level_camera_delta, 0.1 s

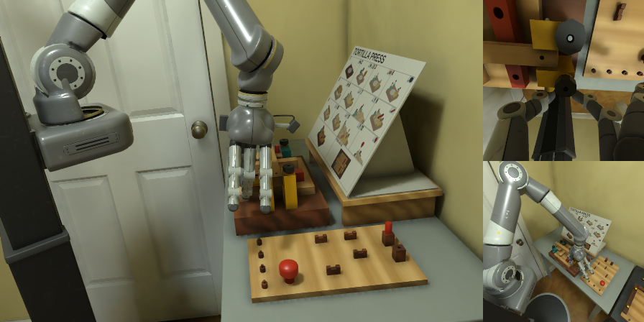R -30 346 745, -18 98 -1, 4 0 -100, 31, tips 0 -28 176, 30 125 157, 0 26 179, -30 125 157. Base. Camera 461, -4 36 93, 99 11 0

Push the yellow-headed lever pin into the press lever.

R497500500500500500499t500499500i500500500m500500500r500500500 B500500500
